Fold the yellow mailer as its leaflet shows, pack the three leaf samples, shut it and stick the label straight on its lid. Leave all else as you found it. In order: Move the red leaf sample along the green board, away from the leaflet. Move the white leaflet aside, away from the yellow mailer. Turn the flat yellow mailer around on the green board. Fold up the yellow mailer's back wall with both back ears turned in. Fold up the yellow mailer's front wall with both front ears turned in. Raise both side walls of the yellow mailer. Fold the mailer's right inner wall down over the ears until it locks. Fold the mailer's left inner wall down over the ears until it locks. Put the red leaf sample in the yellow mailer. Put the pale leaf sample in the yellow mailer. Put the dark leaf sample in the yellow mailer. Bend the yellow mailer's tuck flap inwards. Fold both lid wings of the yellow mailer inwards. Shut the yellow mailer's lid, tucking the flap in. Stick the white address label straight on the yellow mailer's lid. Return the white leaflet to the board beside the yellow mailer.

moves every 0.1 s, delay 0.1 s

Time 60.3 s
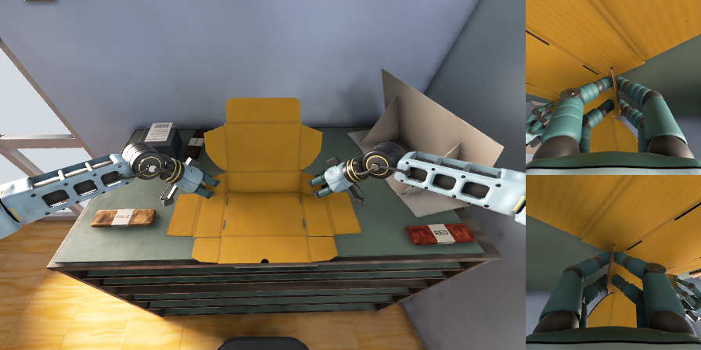C548 R538625353455582534426487434000t519493630i519507630m481503629r481490629e612558280 L462625352545582534426513566000t519506631i519492630m481496630r481509630e387565277 E500548

R482499503491533488500 L518500504491466512500
R481501505490533489500 L518501505489466511500
R481502507488533491500 L518503507488466508500t500485492i500521488m500521488r500476487
R482504508486533495500e459496530 L517504508486467504500
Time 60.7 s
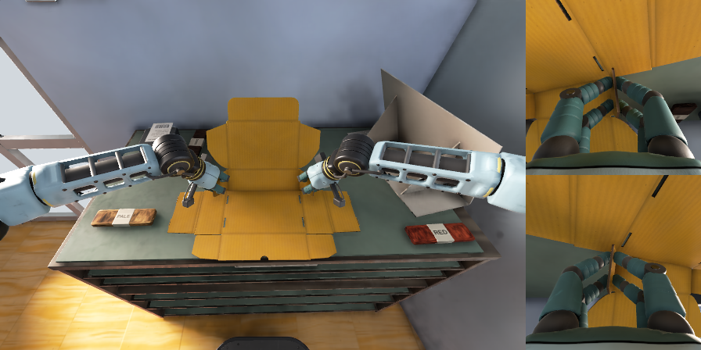C548 R534623354480590538406493468000t519493630i519506630m481504630r481491629e604555290 L466623353519590538405507531000t519506631i519493630m481495630r481508630e395562288 E500548

R483505510485532502500 L516506510485467497500
R484506511486532508500m501486494r501523488 L515507512486467491500
R484507513488532513500m501484493r501521489 L513508514487467487500
R486508513490531514500t500512494m501482491r501519489 L511509515490468486500
